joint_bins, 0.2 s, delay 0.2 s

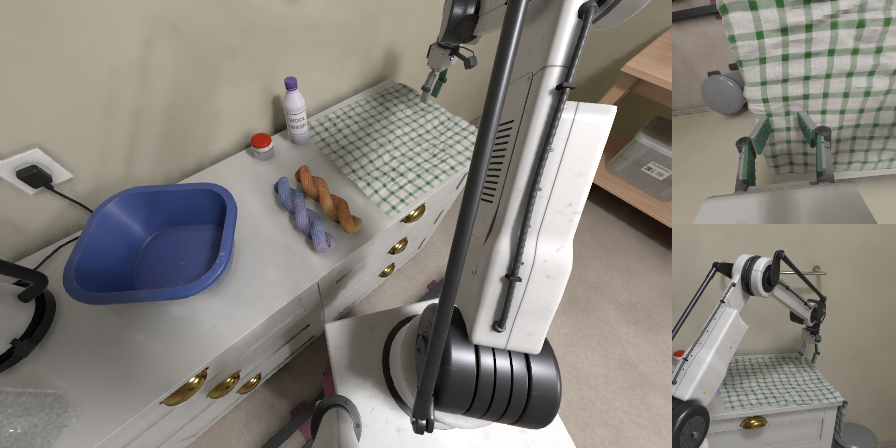R joints 21 46 117 0 90 -49, 765 -285 876, 0 1 -100, -47 88 1, 42. Torso joints 225. Camera 47 186 1386, 51 -11 -86, -21 -98 0

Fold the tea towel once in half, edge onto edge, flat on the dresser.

128 128 128 127 128 129 85 128
